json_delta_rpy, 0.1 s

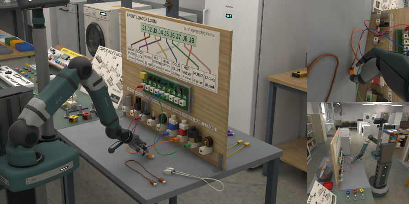R 84 606 30, 51 47 -72, -68 74 0, 18, tips 15 24 124, 15 71 125, 6 44 74. Base. Camera 1567 -770 995, -68 65 -33, 69 72 -1

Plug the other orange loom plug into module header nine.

{"arm": {"position": {"x": 1.5, "y": 0.7, "z": -4.4}, "rotation": {"roll": -0.1, "pitch": 0.1, "yaw": -0.4}}}
